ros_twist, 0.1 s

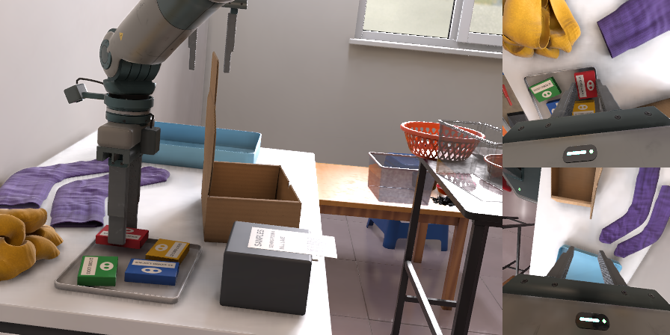R 636 -335 244, 0 0 -100, 98 17 0, 60. L 691 85 31, 0 1 -100, -3 -100 -1, 48. Camera 463 954 374, 5 -97 -25, -99 -8 9

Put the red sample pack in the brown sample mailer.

right_twist: {linear: {x: 0.000, y: 0.000, z: 0.000}, angular: {x: 0.00, y: 0.00, z: 0.00}}
right_gripper: {position: 0.060}
left_twist: {linear: {x: -0.121, y: 0.116, z: 0.126}, angular: {x: 0.00, y: 0.00, z: 0.00}}
left_gripper: {position: 0.047}
